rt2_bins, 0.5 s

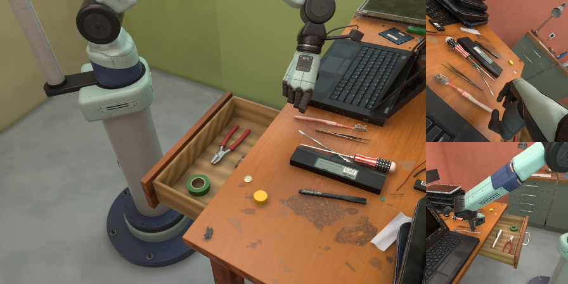R 494 -345 802, 0 1 -100, -58 -82 0, 8, tips 18 30 106, 18 63 108, 6 43 74, -10 40 66, -21 39 59. Camera 173 -1063 1447, 7 71 -70, 98 -20 -10

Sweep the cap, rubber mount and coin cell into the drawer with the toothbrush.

0 128 128 113 128 128 128 232 128 128 128 128 128 128 128 128 128 128 128 128 128 128 128
